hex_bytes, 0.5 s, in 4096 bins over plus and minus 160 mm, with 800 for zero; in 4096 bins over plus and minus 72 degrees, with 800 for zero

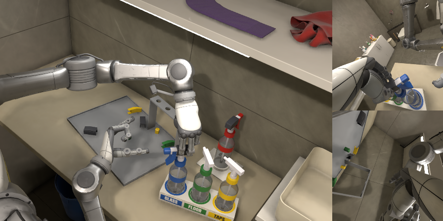R -13 773 816, 89 -2 46, -43 -36 83, 74, tips 9 -10 133, 16 113 134, 7 47 80, -11 43 71. L 131 741 740, 12 99 -1, -23 4 97, 16, tips 15 -30 134, 28 -62 135, 7 -63 135, -11 -47 60. Base. Camera 976, 6 63 78, 99 -10 0

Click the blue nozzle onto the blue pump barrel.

8008008008008008004A4800800800800800800800800800800800800800800800800800800D567BDA849398476F08718126B38CD800800800800800800
